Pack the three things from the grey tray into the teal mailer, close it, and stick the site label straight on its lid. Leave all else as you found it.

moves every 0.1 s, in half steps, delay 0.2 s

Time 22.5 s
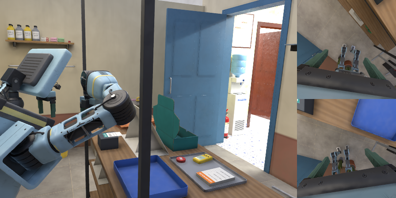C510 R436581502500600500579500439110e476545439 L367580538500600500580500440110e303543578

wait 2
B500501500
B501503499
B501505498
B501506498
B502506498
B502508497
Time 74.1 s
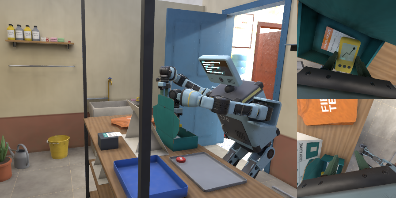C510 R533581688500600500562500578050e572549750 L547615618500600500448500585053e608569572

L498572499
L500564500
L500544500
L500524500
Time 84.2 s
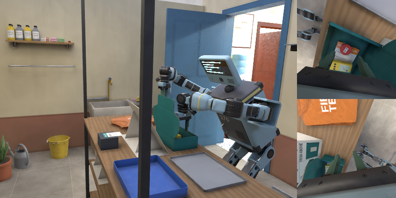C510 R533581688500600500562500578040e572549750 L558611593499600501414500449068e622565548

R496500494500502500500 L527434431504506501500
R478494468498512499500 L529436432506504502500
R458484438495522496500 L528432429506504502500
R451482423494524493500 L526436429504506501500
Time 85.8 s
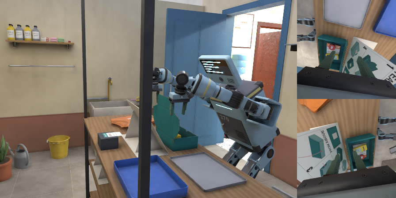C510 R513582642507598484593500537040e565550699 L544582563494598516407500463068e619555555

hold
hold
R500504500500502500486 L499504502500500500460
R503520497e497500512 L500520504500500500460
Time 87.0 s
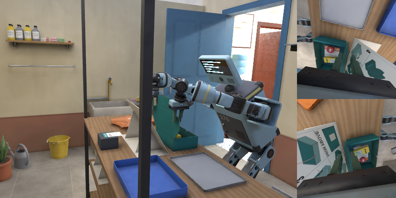C510 R514593641506599484593500536026e563553705 L544592565494599516407500464026e621561550

R498500499500500500500
R500500500500500500474 L500500500501500498474
hold
hold
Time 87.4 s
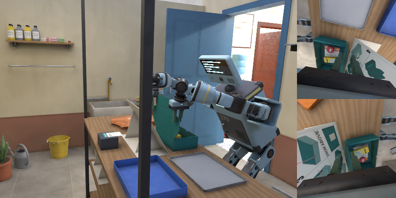C510 R514592641507599484593499537012e563553704 L544592565495599516407501464011e621561550

hold
R502500501500504500500 L502500501500496500500
R509502504500528500500 L509500504500474500500
R517502505500550500500 L516500509499450502500e528490468
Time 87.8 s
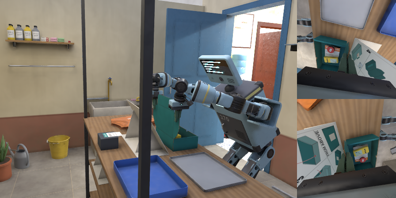C510 R515592641506599484594499533002e563553704 L545592565494599516408501460002e621561550

R522502504500560500500 L518502514499440502500
R523502503500562500500 L517502516502436501500
R522502498500564500500e509474525 L515502517502436501500
R523502496500564500500e512472518 L514502519502438501500
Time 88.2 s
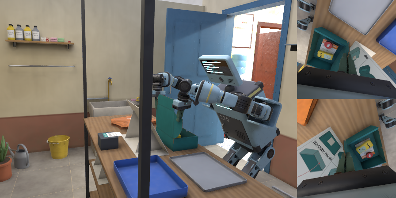C510 R519592642497598482599501489002e563550713 L549592568486598511435499424002e627559543

R526504495498564499500e512474513 L513502522501436503500
R526504493497562501500 L512502524500436504500
R525506491497562503500 L512502524500438504500
R526506489497562503500e509484499 L509504525502438507500
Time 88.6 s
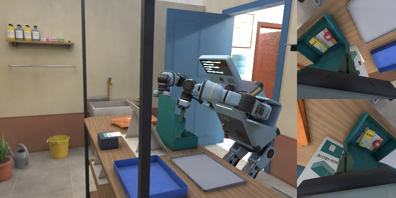C510 R524592640487598483586502448002e566544718 L551593572480598504473498404002e631557540

R526508489494562504500e505490498 L509504527501438509500
R527510487491562505500e501500498 L508506529502438512500
R525510486488562508500e496506494 L508508529503438514500
R527514487487556510500e493512497 L510510528502442518500
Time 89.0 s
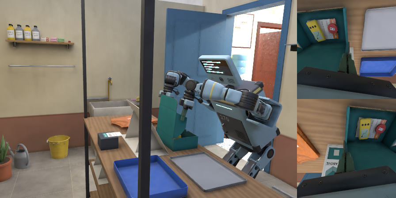C510 R529593638475596487552502415002e568541718 L553594577473596493520498402002e632554540

R529520497486534518500e493514517 L518516524497466525500
R536528508486512529500e492520536 L529522520489490532500
R536536512486500535500e490526541 L536530518485500537500
R535540514485498537500e487534532 L536534517484502539500
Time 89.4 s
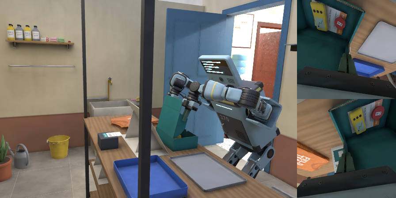C510 R536596638455588485526497404002e566544722 L558597582457588481546503411002e636552538

R532544513484498539500e487536516 L533538515484502539500
R528546511486500540500 L529538514485502539500
R524548510486500540500 L525540512485500539500
R520550508486500540500 L521542513485500539500
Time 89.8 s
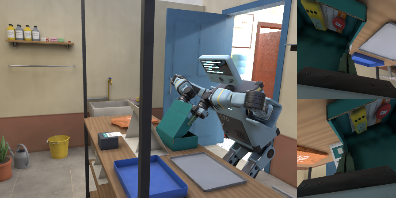C510 R544606641427563474529493405002e564550727 L566606585429564470544507411002e639555534

R516550509485500537500 L517542511485502537500
R513546505487500533500e486530454 L513540510486502535500e464544514
R507528503494500519500e496508462 L506522507492502520500e477524510
hold
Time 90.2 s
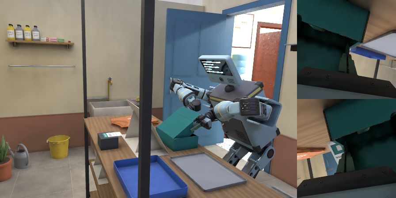C510 R547614642414539467532490406002e560558720 L569614586416540464543508410002e632565536

L499498504
hold
R498504499501502498520 L499498504500502500520
hold
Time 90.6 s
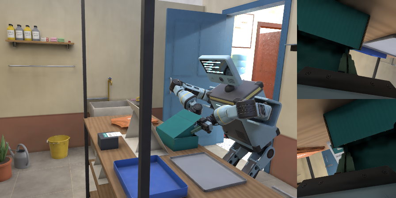C510 R548615642413537467532491406002e560558718 L570615586415538464542509410002e631565537

hold
hold
R500494500503498499500 L501496498501500498500
R510472506512494492500 L514472497497504486500
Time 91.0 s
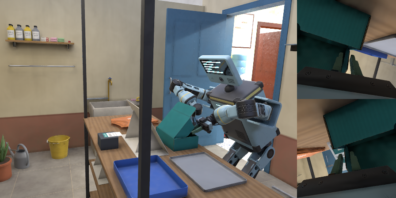C510 R547615642413538468531491405022e560558718 L569615587415538464542509409022e631565537

R520446514522488483500 L529446497497508471500
R519436523519486473500 L539440483505508465500e576440466
R509436532510486465500e533478608 L538448464515506467500e601458452
R489438539499484459500e530526637 L531464437523504468500e619490440
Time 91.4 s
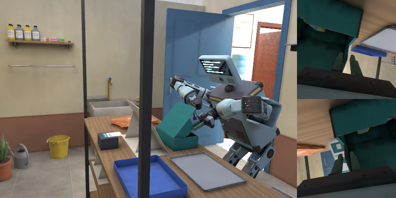C510 R550606645421552467538498407022e565549729 L575606585421553468539502408022e641556532

R471442546490480455500e532558637 L517478419530504469500e621530438
R469442546487478452500e535558613 L488494418534506468500e585548454
R485440537491478453500 L455510428534506468500
R517438517510480470500e508492507 L429524452530506473500
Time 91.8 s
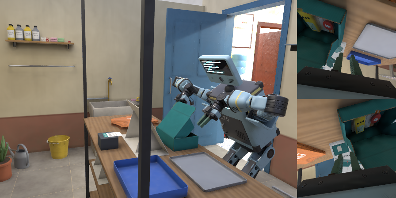C510 R546591656452574453547476415022e572558756 L577601567438577488536515408022e665560520

R546440497530482484500e487460452 L412534473526508478500
R563448471542484493500e472446409 L404538481523508481500
R565458450541484499500e470444385 L405538484522506483500
R552468434535484503500 L409538492522506483500
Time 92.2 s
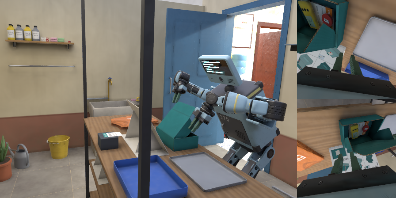C510 R556578653468588465556488418022e571552750 L557607561452587508535528411022e655564522

R537474424527482507500 L412538499520508482500
R522478416522480509500 L419538524514508480500
R516480412520480508500 L429538554508506480500
R515478407520478508500 L445536579501506481500
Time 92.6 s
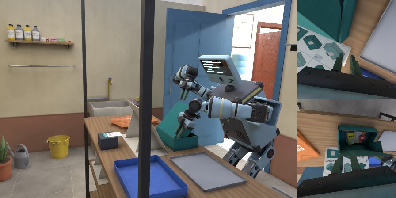C510 R563573638468592478566505425022e568541724 L541614562464590523535536413022e636569532

R516480410520480508500 L459534591497506481500
R514486439512486507500 L465532598496504483500
R504496478 L469530595495504485500
R497500501500500500500 L480520567496504490500
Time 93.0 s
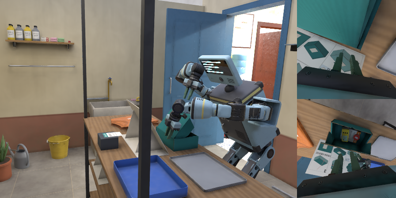C510 R566568620466593486575519437022e572536701 L530622580478594524536531412022e617572551

Re503494503 L493506527
L500500500
hold
hold
